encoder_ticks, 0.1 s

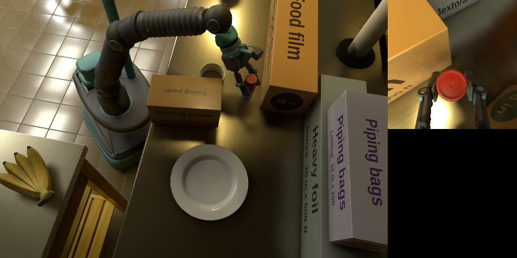R joints -36 18 50 -15 73 -159, 619 339 1006, 65 16 -75, 25 -97 0, 41. Torso joints 154. Camera 939 -105 1760, -35 25 -90, 56 83 1
1634,2254,2613,1874,2882,243,41,154

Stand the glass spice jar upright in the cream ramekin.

1614,2264,2534,1858,2955,252,30,154
